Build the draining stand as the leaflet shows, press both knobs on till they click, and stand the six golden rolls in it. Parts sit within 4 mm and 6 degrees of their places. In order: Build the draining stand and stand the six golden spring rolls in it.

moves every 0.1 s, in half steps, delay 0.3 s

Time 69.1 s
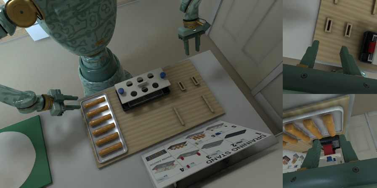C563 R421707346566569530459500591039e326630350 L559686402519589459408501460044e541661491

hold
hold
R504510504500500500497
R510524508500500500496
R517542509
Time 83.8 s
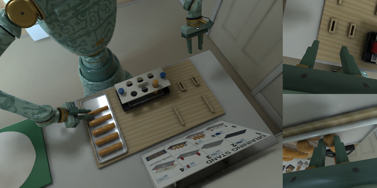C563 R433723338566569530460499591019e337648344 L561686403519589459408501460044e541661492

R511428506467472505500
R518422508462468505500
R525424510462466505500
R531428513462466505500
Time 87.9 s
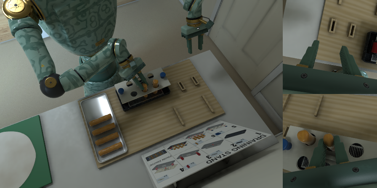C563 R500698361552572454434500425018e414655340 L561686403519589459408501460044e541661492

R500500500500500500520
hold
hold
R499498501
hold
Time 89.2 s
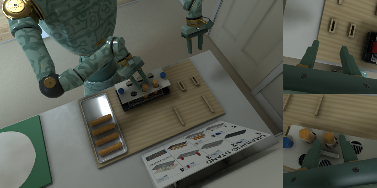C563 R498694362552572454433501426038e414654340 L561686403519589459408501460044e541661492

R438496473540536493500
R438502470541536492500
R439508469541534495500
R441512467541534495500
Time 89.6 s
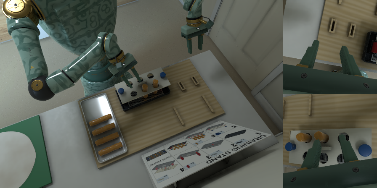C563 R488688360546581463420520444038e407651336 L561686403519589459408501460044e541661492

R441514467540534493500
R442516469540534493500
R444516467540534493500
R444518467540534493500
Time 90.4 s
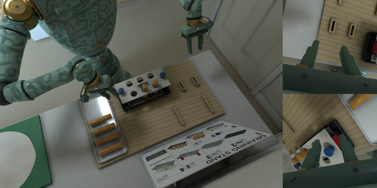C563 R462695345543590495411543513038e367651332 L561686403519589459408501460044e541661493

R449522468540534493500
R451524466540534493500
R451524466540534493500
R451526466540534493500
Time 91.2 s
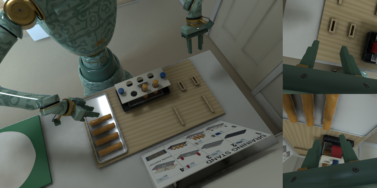C563 R442705331555580522437523575038e342646340 L561686403519589459408501460044e541661493

R477532480527524494500
R491526490519516497500
R499514499
R499504501503502500500
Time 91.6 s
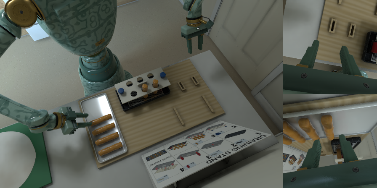C563 R434712325564572528457503590038e339647342 L561686403519589459408501460044e541661492

hold
hold
hold
R506510503500500500497
R510522505500500500496
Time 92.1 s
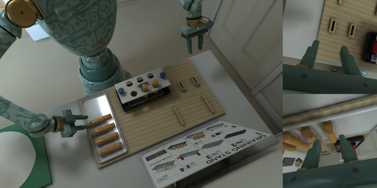C563 R434714325565570529460499592038e339648343 L561686403519589459408501460044e541661492

R512532508
R515534508500500500497
R511528506
R507518505
R503508503
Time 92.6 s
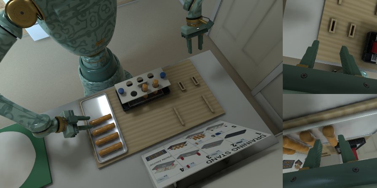C563 R436718326565570529460499591034e341651342 L561686403519589459408501460044e541661492

hold
hold
R500500500500500500497
R500500500500500500496
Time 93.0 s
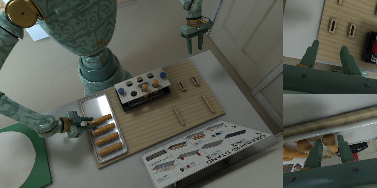C563 R438723327565570529460499591031e343654342 L561686403519589459408501460044e541661492

hold
R500498500500500500497
hold
R500498500500500500497
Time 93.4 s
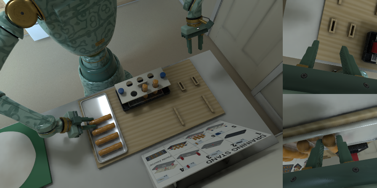C563 R438723327565570529460499591027e343654342 L561686403519589459408501460044e541661492

hold
hold
hold
R499500501499500499497
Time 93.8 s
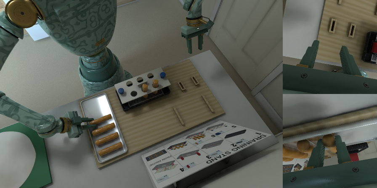C563 R438723327565570529460499591023e343654342 L561686403519589459408501460044e541661492

R499500501499500499496
R499498501500500500509
R500498500501500501497
R500498500500500500509
hold
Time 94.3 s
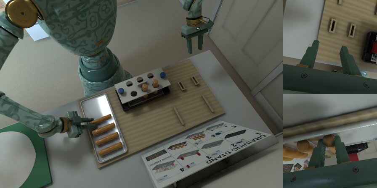C563 R438723327565570529460500591020e343654342 L561686403519589459408501460044e541661492

hold
R501484501496496501500
R501466501489492502500
R500450503479482503500
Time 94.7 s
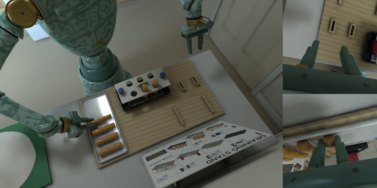C563 R438723327565570529460500591021e343654342 L561686403519589459408501460044e541661492

R501440504469472504500
R507434507463466507500
R512434508461466508500
R516436512462466505500
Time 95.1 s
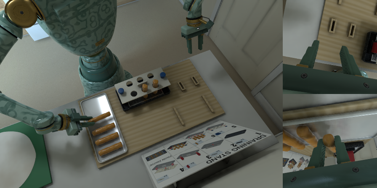C563 R438715327561574527451509587021e342650342 L561686403519589459408501460044e541661492

R521438514462468505500
R525442515462468505500
R530444518463466507500
R533446521463466507500
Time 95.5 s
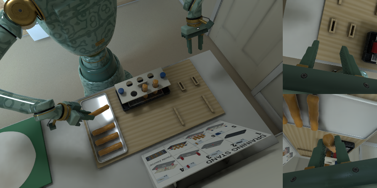C563 R441702329552583518431529566021e342646340 L561686403519589459408501460044e541661492

R536448522462468505500
R538452525462468505500
R543454526463468507500
R545458526461468508500
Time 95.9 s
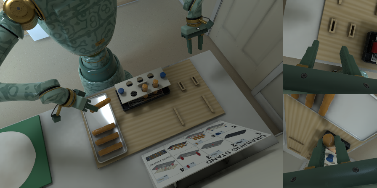C563 R447690332546589506417540538021e348645337 L561686403519589459408501460044e541661492

R547462528460468507500
R548464529462466505500
R551466529462466505500
R554470532463468507500
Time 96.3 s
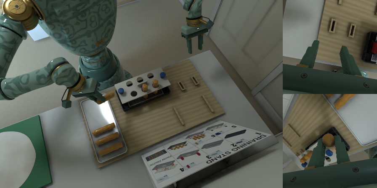C563 R457680338542590488409542500021e364645331 L561686403519589459408501460044e541661492

R555474534462468505500
R555480534462468505500
R555484534462468505500
R558492534463466507500
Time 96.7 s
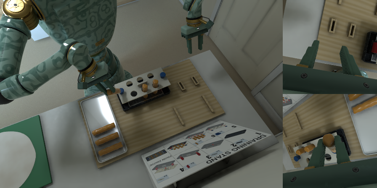C563 R467674344542587475411535471021e377644329 L561686403519589459408501460044e541661492

R558502534463466507500
R551516529462468505500
R541526525464470505500
R525528515473478503500
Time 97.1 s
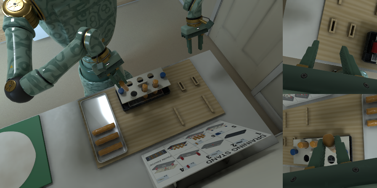C563 R479672351546580462420519443021e393643330 L561686403519589459408501460044e541661492

R510524508483484502500
R503514503492492500500
R499506501
R499500501500500500500
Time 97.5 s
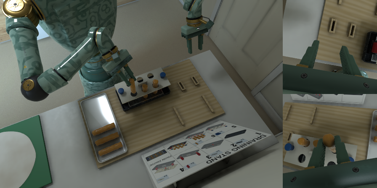C563 R487677355552572454433501426021e403647333 L561686403519589459408501460044e541661492

hold
hold
hold
R500514500
R500532500
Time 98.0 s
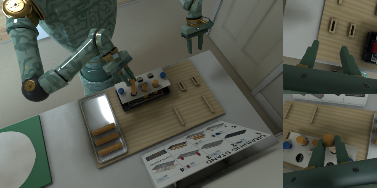C563 R487678355553571453434499425021e403649334 L561686403519589459408501460044e541661492

R500554500
R499568501
R499568501
R499560501
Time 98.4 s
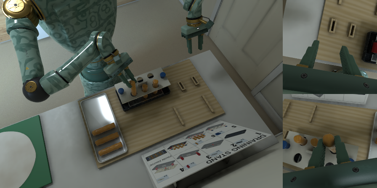C563 R487684355553571453434499425021e402653335 L561686403519589459408501460044e541661492

R499544501
R499528501
R499512501
hold
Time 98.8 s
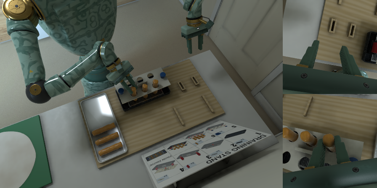C563 R487696356553571453434499425021e401658336 L561686403519589459408501460044e541661492

hold
hold
R500498500500500500517
hold
hold
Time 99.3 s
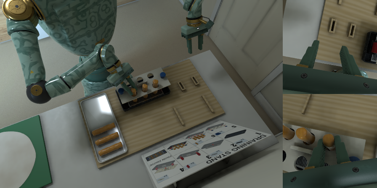C563 R487699356553571454434500425021e400660337 L561686403519589459408501460044e541661492

hold
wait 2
R494484505
R487468509503502500500
R478456509513510499500
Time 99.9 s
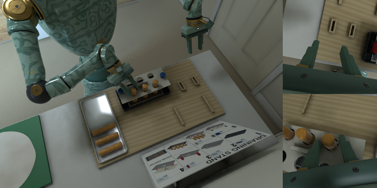C563 R487699356553571454434500425038e400660337 L561686403519589459408501460044e541661492

R471454504524520497500
R462462491533530495500
R454476476537534493500
R451490466540534493500
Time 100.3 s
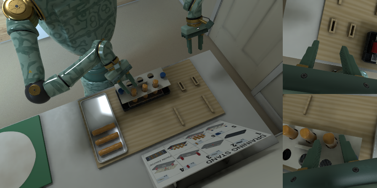C563 R484692357551573456431505428038e399657335 L561686403519589459408501460044e541661492

R451500464541534495500
R452508462541536495500
R455512462540536493500
R455514462540534493500
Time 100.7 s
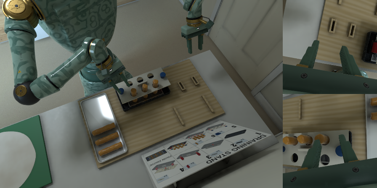C563 R476688353546581464418523447038e391654333 L561686403519589459408501460044e541661492

R455516462538534495500
R457518461538534495500
R459518461540534493500
R461520463540534493500
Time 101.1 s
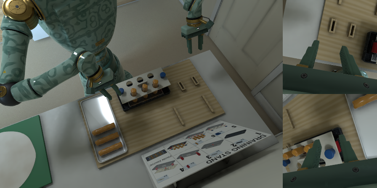C563 R467690345542588478410538478038e376653332 L561686403519589459408501460044e541661493

R461520463539534492500
R461522463539534492500
R461522463540534493500
R464522463538534495500
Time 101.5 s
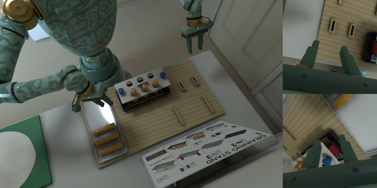C563 R458694337542591494410543513038e362651333 L561686403519589459408501460044e541661493

R466524463538534495500
R466526463540534493500
R466526463539534492500
R468528462539534492500
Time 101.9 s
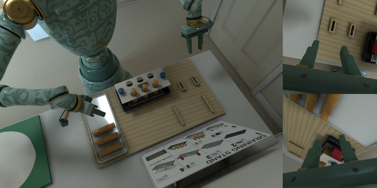C563 R450699329546588509420538547038e352650336 L561686403519589459408501460044e541661493

R471528462540534493500
R473532465538534495500
R477536469537532493500
R487532480530526494500
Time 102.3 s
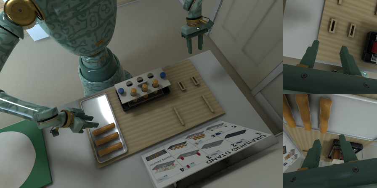C563 R443706320556580522440520577038e347651339 L561686403519589459408501460044e541661492

R495524488519518497500
R500514497509510498500
R500504500
R500500500500500500500
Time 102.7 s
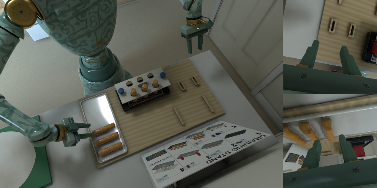C563 R439713314563572528456503590038e347653340 L561686403519589459408501460044e541661492

R500498500
hold
hold
hold
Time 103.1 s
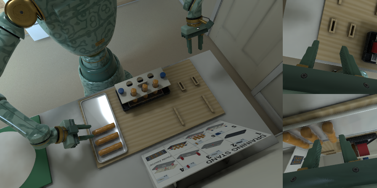C563 R439714314565570528460500592038e347654340 L561686403519589459408501460044e541661492

R503510503500500500497
R508522506500500500496
R512532508
R515534508500500500497
R514528506
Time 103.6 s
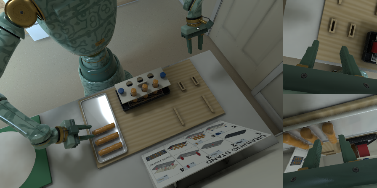C563 R440716314565571529460499592034e348655340 L561686403519589459408501460044e541661492

R508518503
R503508503
hold
hold
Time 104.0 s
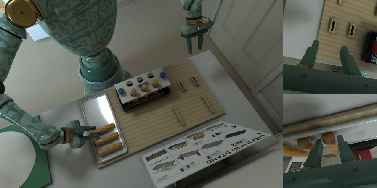C563 R443722315565570529460499592031e351659340 L561686403519589459408501460044e541661492

R500500500500500500497
R500500500500500500496
hold
R499498501499500501497
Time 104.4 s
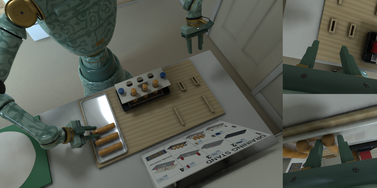C563 R443723316565571529460499592031e351660340 L561686403519589459408501460044e541661492

hold
R500498500500500500500
R500498500501500499497
hold
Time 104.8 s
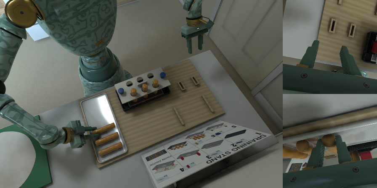C563 R443723316564571528460500592024e351660340 L561686403519589459408501460044e541661492

hold
hold
hold
hold
R500500500500500500497
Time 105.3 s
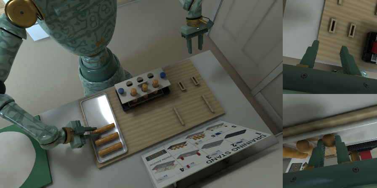C563 R443723316565571529460499592022e351660340 L561686403519589459408501460044e541661492

R500500500500500500509
hold
R499498501499500501497
R499498501499500501509
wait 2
R501482501497496500500
R501462501490492501500
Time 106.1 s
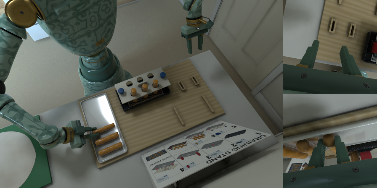C563 R443723316564571528460500592021e351660340 L561686403519589459408501460044e541661492

R505436509479482503500
R511420515469472504500
R519412524463466507500
R527414532460466507500e506462486
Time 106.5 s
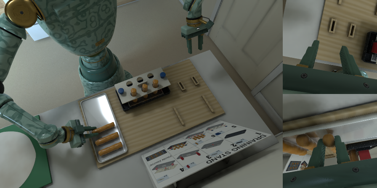C563 R443718316563573527456504590021e350656340 L561686403519589459408501460044e541661492

R535420539460466507500e518468484
R540426544462466505500
R544432549463466507500
R550436552462466505500
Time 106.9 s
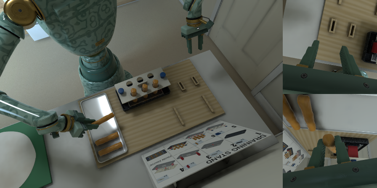C563 R447702320555581521438522576021e350650338 L561686403519589459408501460044e541661493

R551440554460466507500
R554444556460466507500
R558448558460466507500
R559452560462466505500
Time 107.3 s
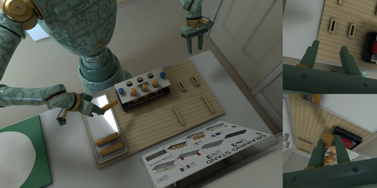C563 R456687330547588509421537549021e357646334 L561686403519589459408501460044e541661492

R561456561462466505500
R562460563462466505500
R563464564460468507500
R565468566460468507500
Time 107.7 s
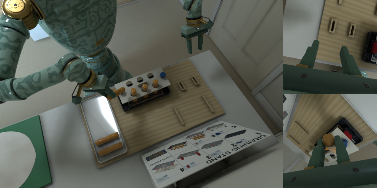C563 R468676341543590494411543516021e374644330 L561686403519589459408501460044e541661492

R566472567460466507500
R566478567462466505500
R567486568462466505500
R567496568462466505500
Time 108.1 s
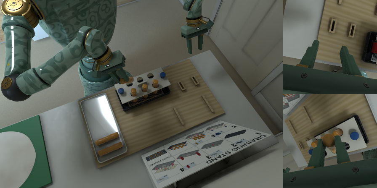C563 R481669355542588478410539481021e397637330 L561686403519589459408501460044e541661492

R566510567460466507500
R562524563460466507500e581518554
R549542548464470505500
R532552533470474503500
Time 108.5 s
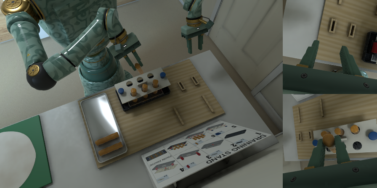C563 R497666370546580462418522447021e423632341 L561686403519589459408501460044e541661492

R516546518479480503500
R504532507487486504500
R500516500
R499506499499498499500
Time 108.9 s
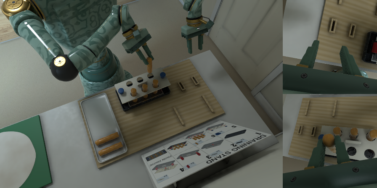C563 R506673379551572454430505429021e432637347 L561686403519589459408501460044e541661492

hold
hold
hold
R500514500499502501500
